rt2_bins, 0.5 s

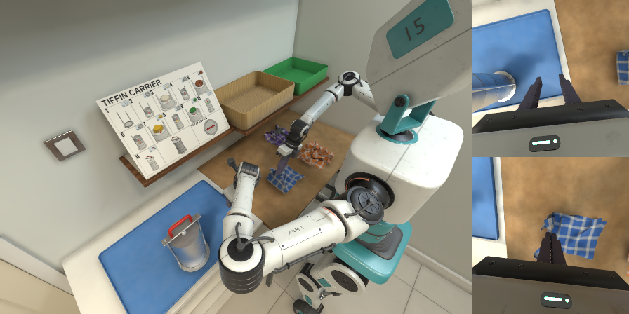R 428 -3 93, 12 25 -96, -7 -96 -26, 3. L 435 302 156, 34 -3 -94, -6 -100 0, 46. Base. Camera 30 641 900, 54 -49 -69, -70 -71 -5

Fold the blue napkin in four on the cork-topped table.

0 124 95 119 152 126 132 248 128 128 128 128 128 128 164 128 128 128
